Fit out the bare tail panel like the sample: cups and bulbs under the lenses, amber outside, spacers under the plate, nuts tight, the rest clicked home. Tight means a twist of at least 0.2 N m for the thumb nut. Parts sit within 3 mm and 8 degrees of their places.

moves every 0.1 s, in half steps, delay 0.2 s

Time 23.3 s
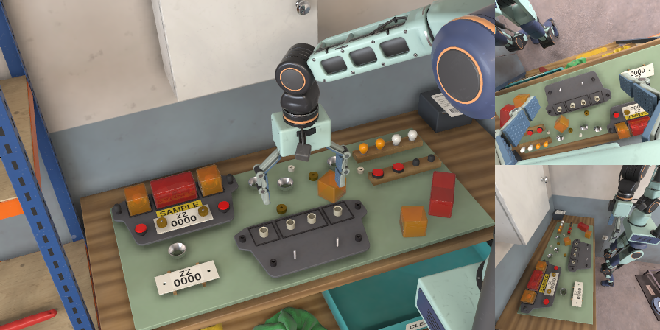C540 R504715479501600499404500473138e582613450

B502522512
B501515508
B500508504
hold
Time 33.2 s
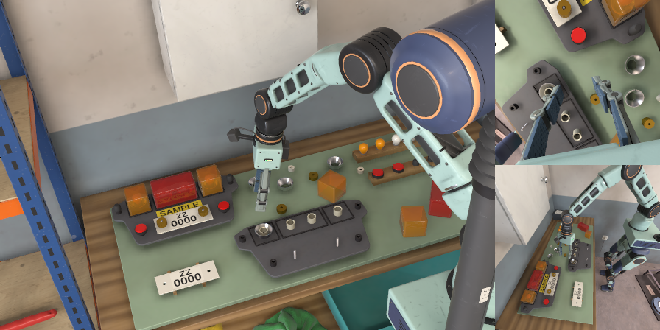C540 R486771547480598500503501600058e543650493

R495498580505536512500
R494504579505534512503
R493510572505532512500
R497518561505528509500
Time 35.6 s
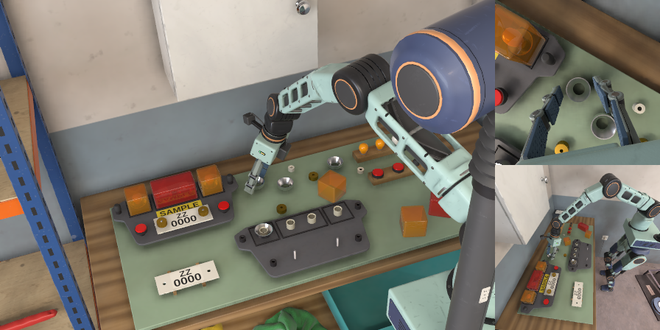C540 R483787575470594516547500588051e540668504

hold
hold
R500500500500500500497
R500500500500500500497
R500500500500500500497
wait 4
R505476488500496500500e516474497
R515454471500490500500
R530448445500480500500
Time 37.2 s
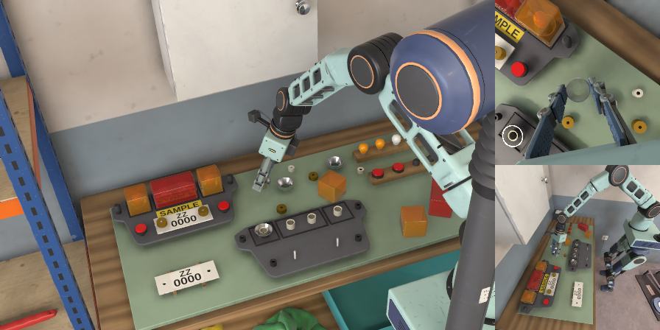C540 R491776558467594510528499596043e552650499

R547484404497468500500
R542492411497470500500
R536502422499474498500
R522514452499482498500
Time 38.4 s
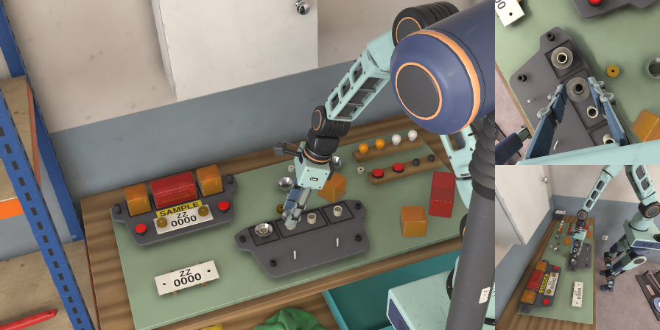C540 R504776531466594499496500600043e565639496

R497512500
R498518501
R498518501
R500520500
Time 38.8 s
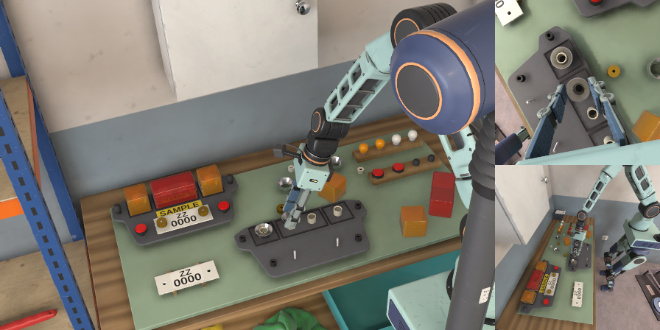C540 R504778531466594499496500600043e565640497

R502520499
R500512500
hold
hold
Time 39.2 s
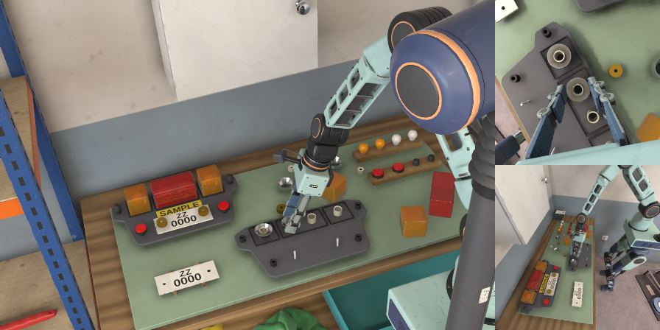C540 R504781531466594499496500600043e564642499

R500502500500500500513
hold
hold
hold
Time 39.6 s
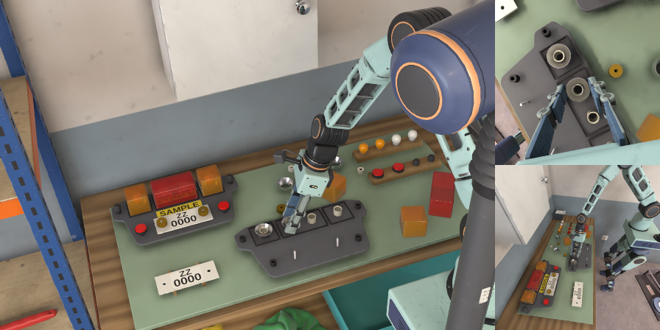C540 R504782531466594499496500600052e564643499

hold
hold
R500476503
R501456510500502500500
R498454541500510494500e490480479
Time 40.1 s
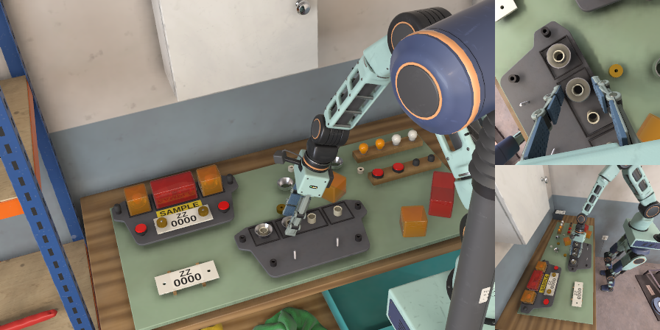C540 R504778531466594499496500600056e564641498

R496462575499520490503e468498485
R494474597500526487500
R495484602500528487500
R495492605499528490500
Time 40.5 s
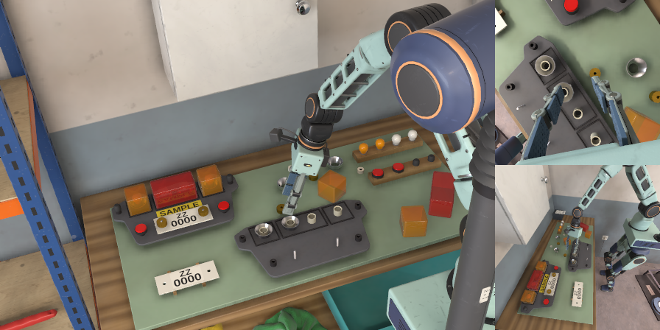C540 R503771548473596503511501599059e559640495

R495500602499526490500
R496510590499524490500
R496518572499520490500
R498522544500512494500
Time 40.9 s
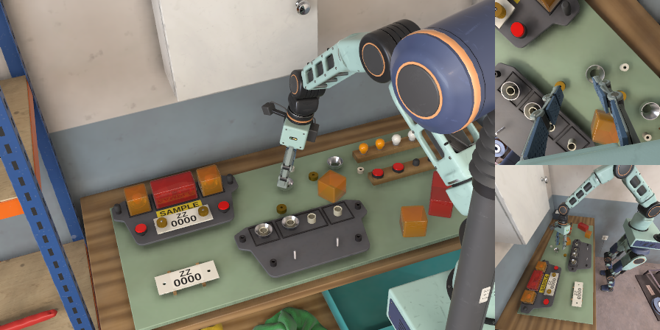C540 R502772567481598505528501596059e549652500

R499522520502506499500
R500514506
R498506501
hold
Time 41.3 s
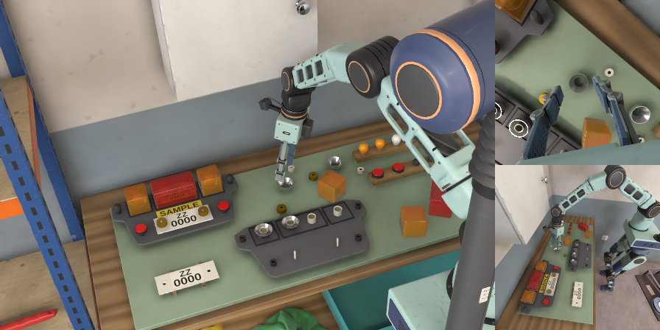C540 R502776573484599505534501594059e546659503

hold
hold
R500522500
R500544500
R500550500
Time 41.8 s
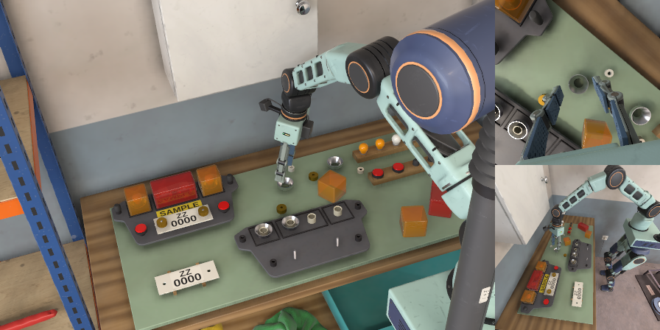C540 R502778573484598506534500594059e546660503

R500538500
R500524500
R501516502
hold
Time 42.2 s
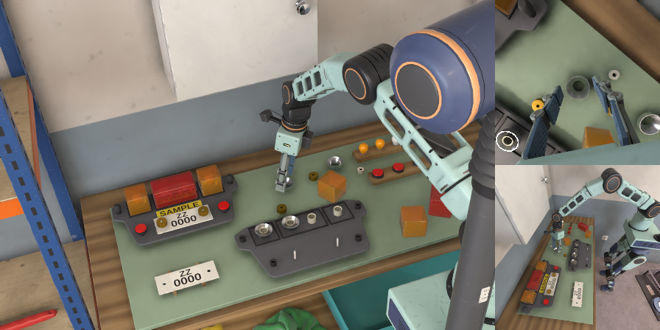C540 R502786573484598506534500594059e545665505

hold
hold
R500500500500500500481
hold
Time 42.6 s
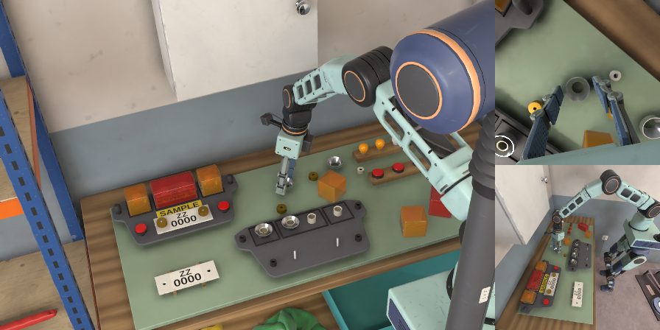C540 R502787573484598506534500594059e545666506

hold
hold
hold
hold
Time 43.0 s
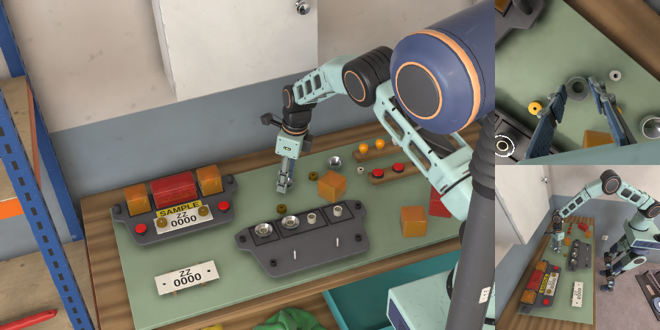C540 R502787573484598506534500594043e545666506

R500500500500500500496
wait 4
R504478489
R509456477
R519450452
R528458428
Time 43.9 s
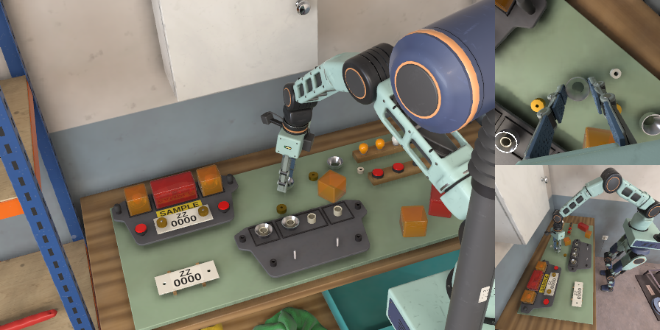C540 R503781569483598506534500594043e546660503

R532464414e525422455
R533470413e527430455
R533478413e525440455
R532484414
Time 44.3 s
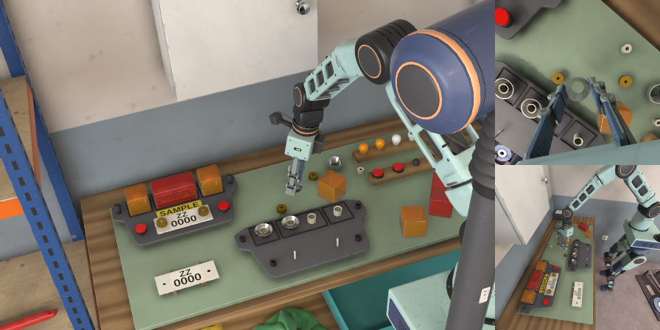C540 R511774551483598507534499594043e551643493

R528494423
R521506439
R514516464
R505518485
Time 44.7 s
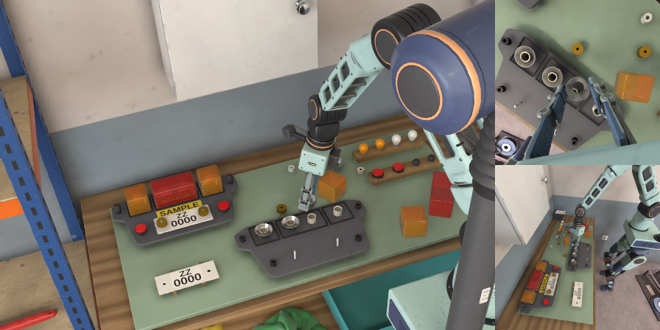C540 R516773536484598507534499594043e555634485

R500514497
R500508500
hold
hold
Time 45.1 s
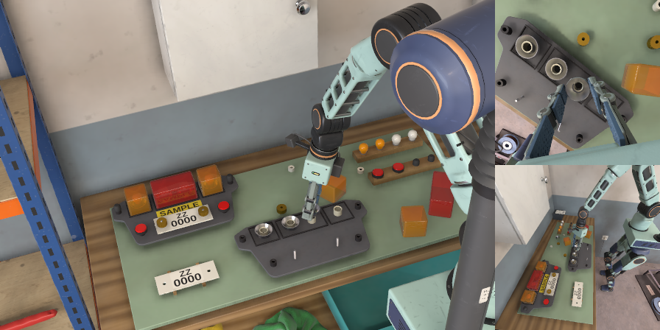C540 R517776535484599506534500594043e555635486

R500506500
R503512500
R503518500
R501522502
R501524502
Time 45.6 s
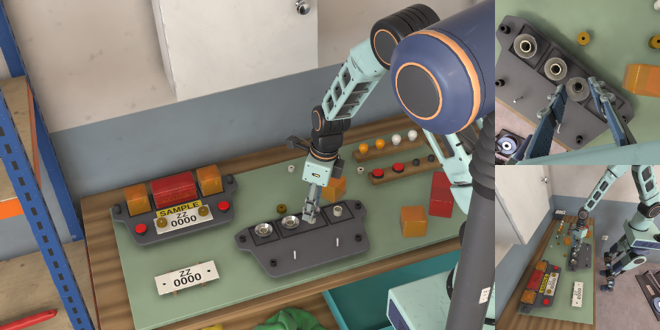C540 R517778535484599506534500594043e554636488

R500522500
R500512500
R500504500
hold
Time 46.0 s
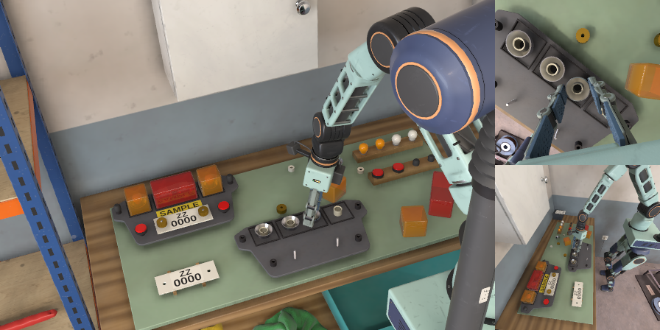C540 R517782535484599506534500594043e553639490

hold
R500502500500500500512
hold
hold
hold
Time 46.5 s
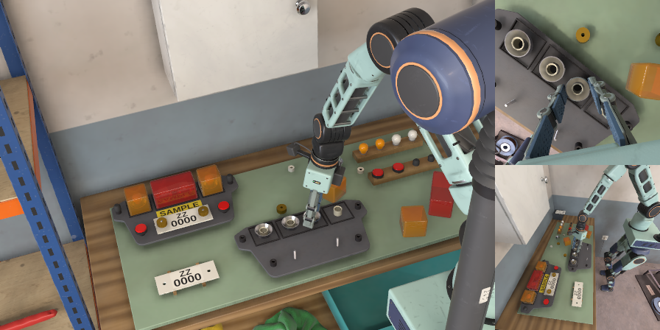C540 R517782535484599506534500594046e554639490

hold
hold
R500478500
R502456506
R511446531503502503500
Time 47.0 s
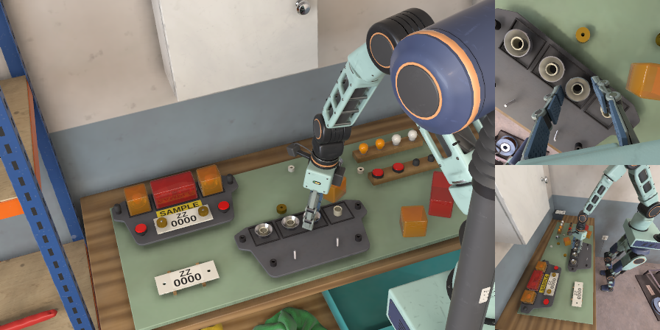C540 R517782535484599506534500594055e554638489

R523450560502506506503
R531464582501506507503
R536482591501506507500
R536496593504506507500
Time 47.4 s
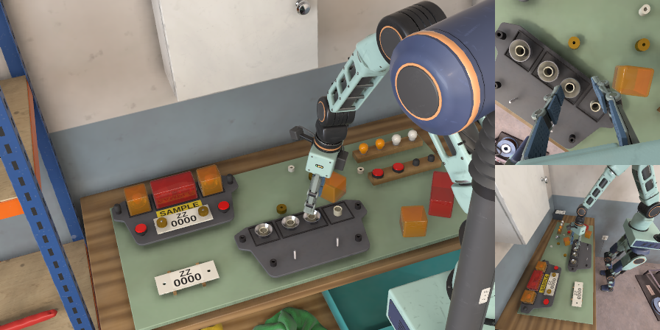C540 R520771544481598508537500593058e560635489

R534498595504506507500
R536500593504506507500e536532548
R534502595504506507500e538536547
R535504596505506506500
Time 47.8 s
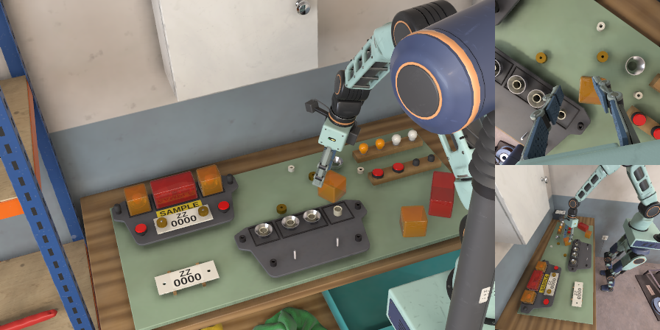C540 R529769567475596510541501591058e567641500

R534508592505506506500
R530514577505506506500
R523522560505504506503
R512524535504502505500
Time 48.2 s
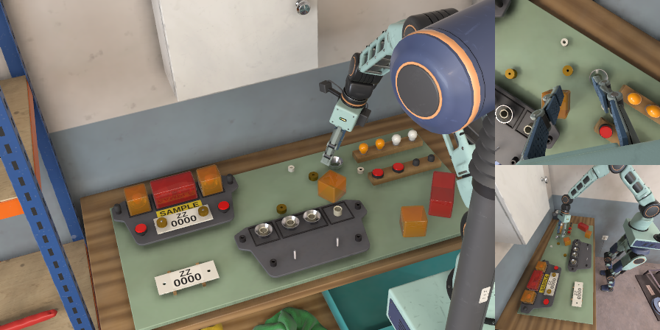C540 R535771585472595514545500589058e573651509

R506522516
R501512504
R500506500
hold
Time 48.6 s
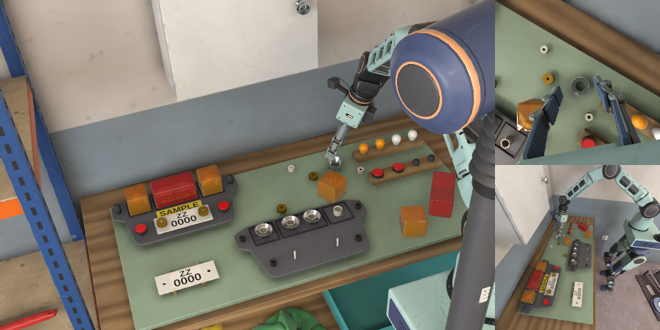C540 R537776591470594515546500589061e575656513

hold
hold
R498522501
R497542503
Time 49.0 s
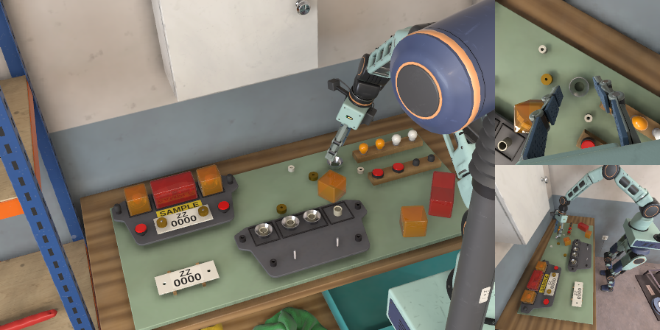C540 R537776591470594516546500589061e575656513

R496548501
R498538501
R500524500
R500514500
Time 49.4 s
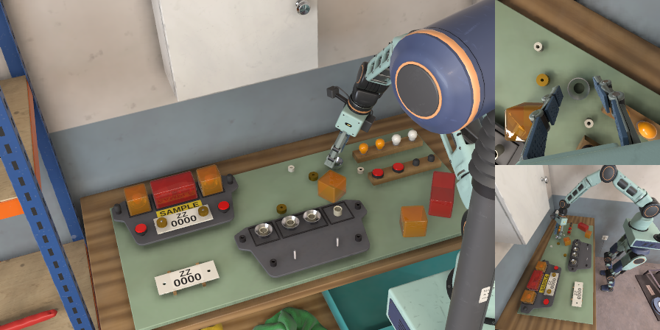C540 R537784592470594516546500589061e574662516

hold
R500502500
hold
hold
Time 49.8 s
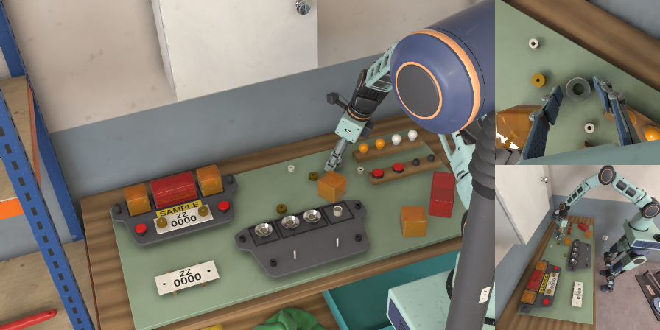C540 R537787592470594516546500589061e574663516

R500500500500500500479
hold
hold
hold
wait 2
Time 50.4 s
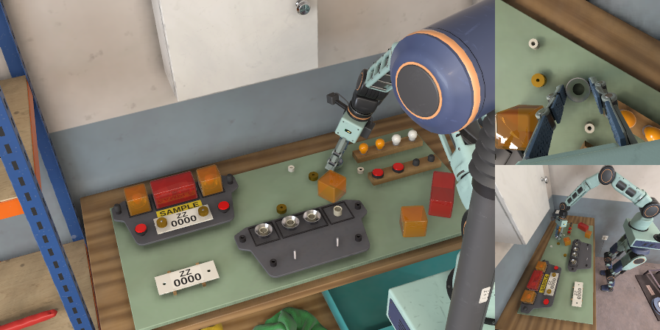C540 R537787592470594516546500589043e574663516

R500500500500500500496
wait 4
R500470497
R499440490500496500500
R498424467500492500500
R497428442500488500500
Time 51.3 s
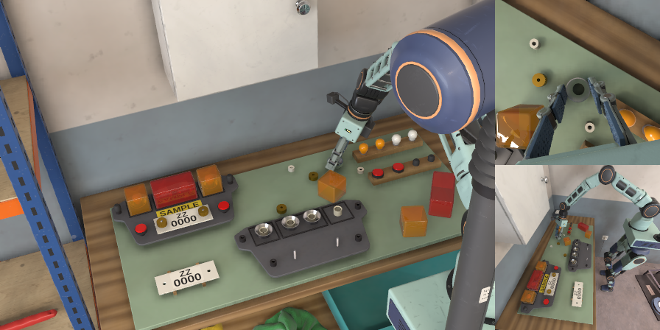C540 R537782591469594516546500589043e575658514

R495444420497488500500
R494464402497486500500
R492486393497486500500
R494496392497486500500e521454460
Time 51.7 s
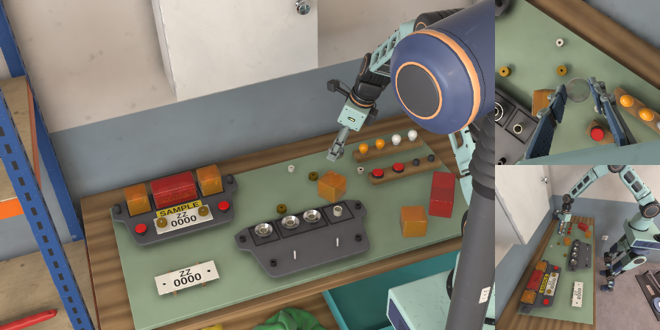C540 R536769577468594514538499592043e577643503

R492504393497486500500
R494510395498486501500
R493520406498488501500
R495530427499490498500
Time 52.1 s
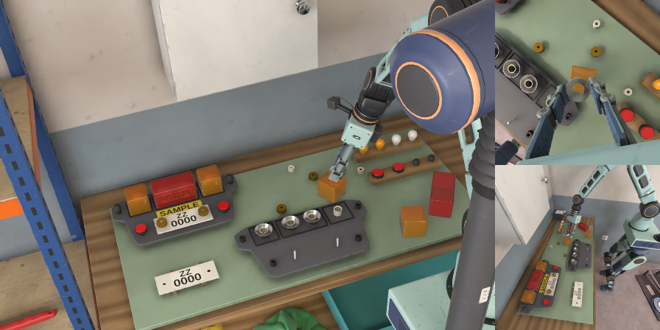C540 R535768554467594510528499596043e582633495

R497532457499494498500
R497528481
R500518494498498501500
R502510499
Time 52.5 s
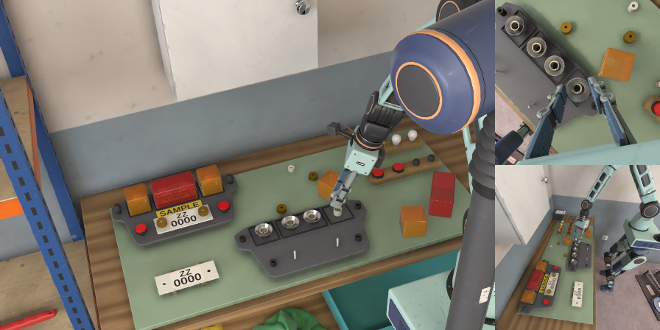C540 R534774540467594508523499597043e583634496

hold
hold
hold
R498504501
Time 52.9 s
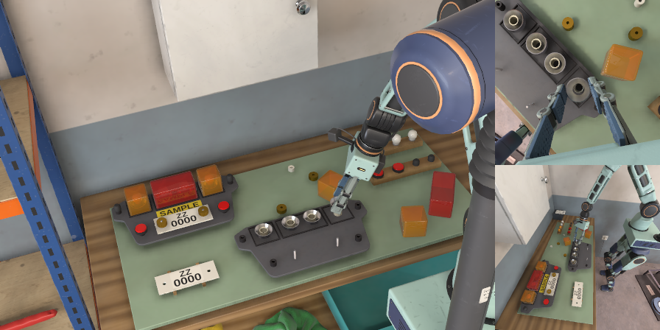C540 R534776540466594508522500598043e584635497

R496512501
R496518501
R498520501
R501520502
R501518502
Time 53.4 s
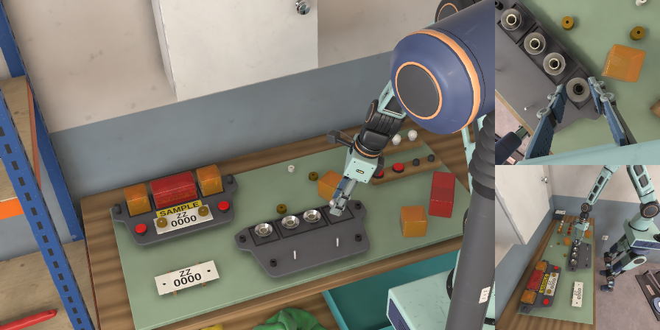C540 R533779540466594507522500598043e583637499

R500512500
hold
hold
R500502500500500500512
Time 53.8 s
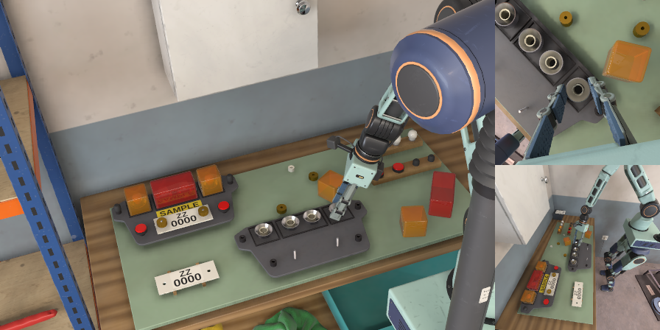C540 R534782540466594508522500598043e584639501

hold
hold
hold
hold
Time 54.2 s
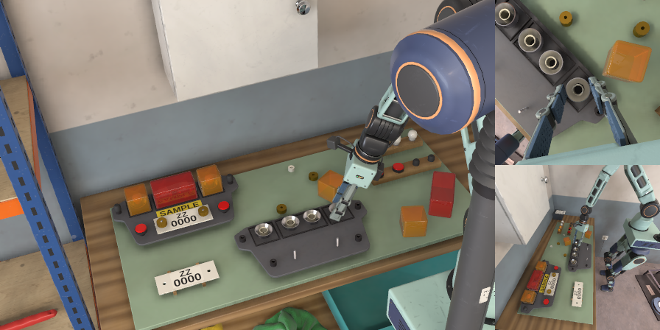C540 R534782540466594508522500598055e584639501

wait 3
R501476502
R505452506500496497497
R525446529499474490500
R547454555497452481495
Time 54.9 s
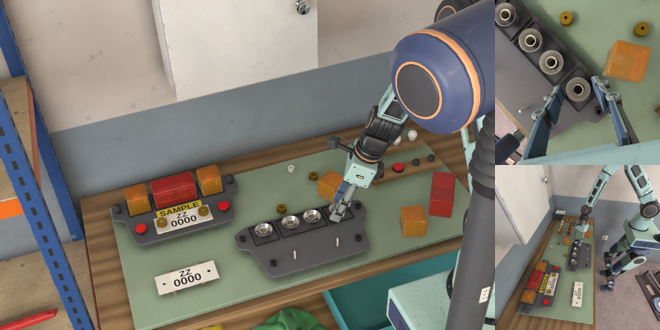C540 R534777541467594507521500598055e583636498

R566468573498442476500e489514515
R574482579502440475500
R574492579506440476500
R573496582508438475495
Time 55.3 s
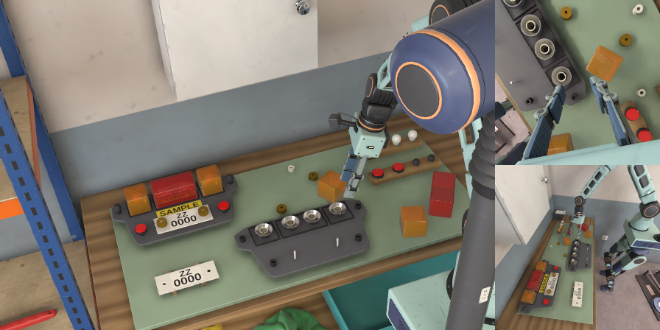C540 R546769555481598496481500598050e580638499

R572496580509438477500
R571496579511440480500
R571496582516440481500
R572496583520440483495
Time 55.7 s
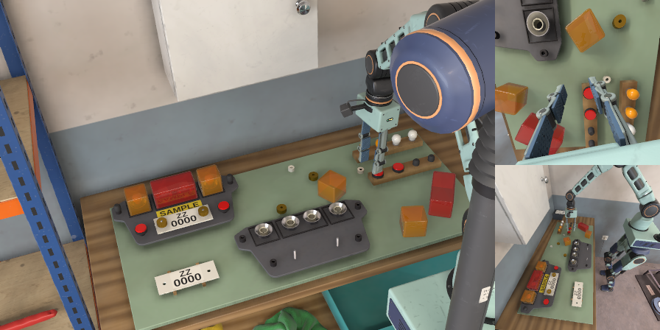C540 R562768573499600498438501579045e581645506

R568494582521440485500
R571496582521438487500
R569498583522438489500
R569502580522440492496
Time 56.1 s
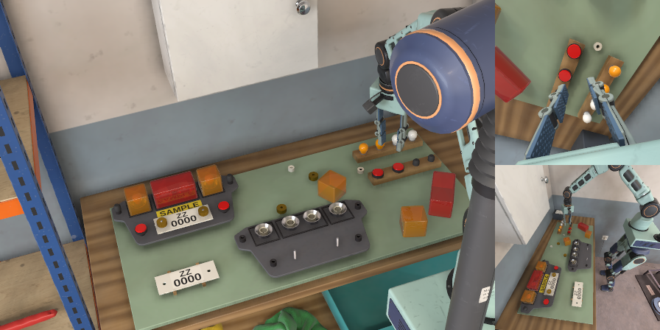C540 R576767589507599512412500548040e586649509

R559508571520446496500
R549516560520454499500e573528511
R530524538513470500500
R514524517508484501500
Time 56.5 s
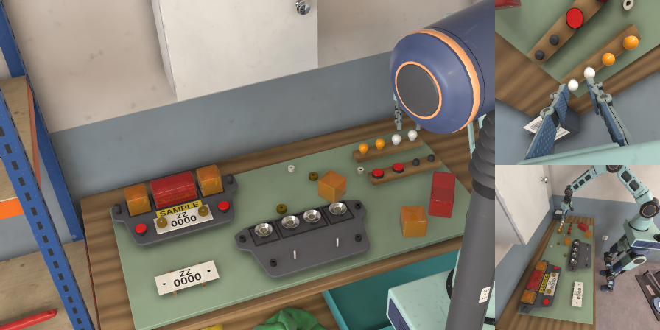C540 R591769607501595531400500503036e600654512

R502516506
R500508500
hold
hold
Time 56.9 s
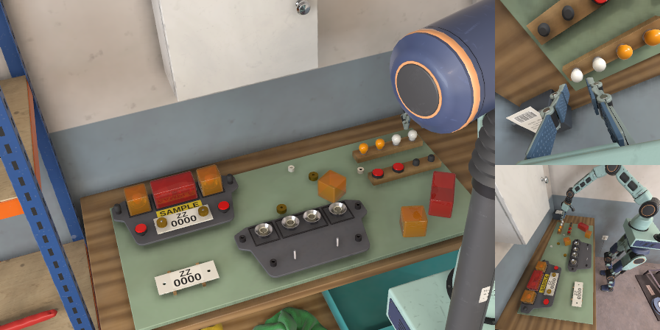C540 R593773609498594534400500495036e604657513

hold
R497518503
R495538504
R497542503
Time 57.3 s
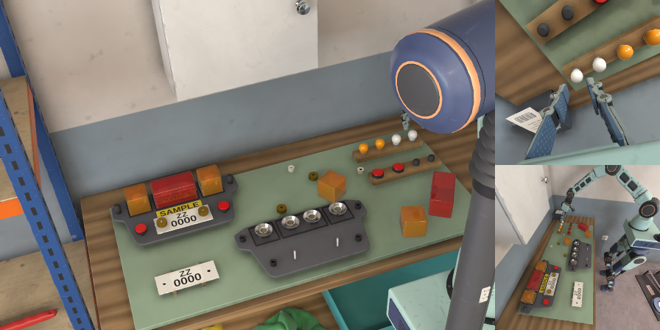C540 R593774609498594535400500496036e604658514

R498532501
R500520500
R500512500
R500504500
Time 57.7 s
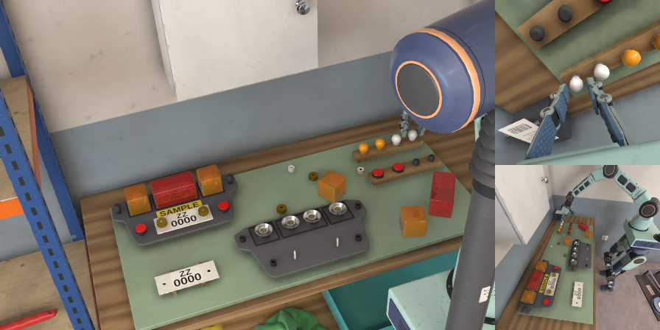C540 R592781610498594534400500496036e603663516

hold
hold
R500500500500500500479
hold
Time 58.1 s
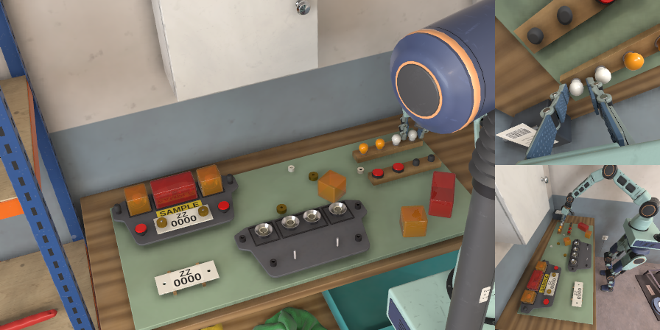C540 R592782610498594534400500496036e603663517

hold
hold
hold
hold
